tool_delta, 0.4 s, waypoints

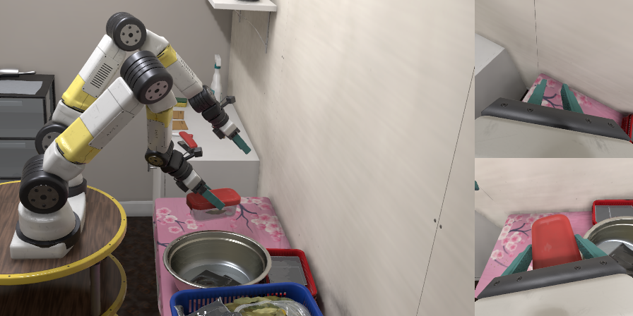R -14 878 1719, 65 70 29, 41 0 -91, 97. L 82 806 1991, 60 75 28, 43 0 -90, 36. Camera 1063, 3 39 92, 100 -7 0

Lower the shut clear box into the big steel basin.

R467645467500500500491 L500501500
